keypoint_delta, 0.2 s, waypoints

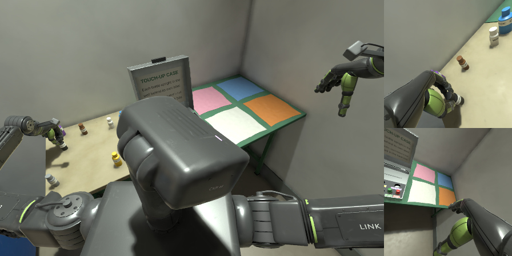R 394 299 440, 0 100 0, 1 0 100, 96, tips 15 -12 123, 21 106 124, 4 106 125, -13 107 122, -28 104 102. L -646 636 604, 0 100 0, 26 0 -96, 13, tips 14 -29 124, 24 -59 125, 6 -55 124, -10 -41 58, -21 -41 53. Base. Camera 1497, 0 68 73, 100 1 0

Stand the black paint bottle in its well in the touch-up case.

R500500500 L500481499498501514504501489t501490497i499507498m500503498r500499499l500499498 B500500500
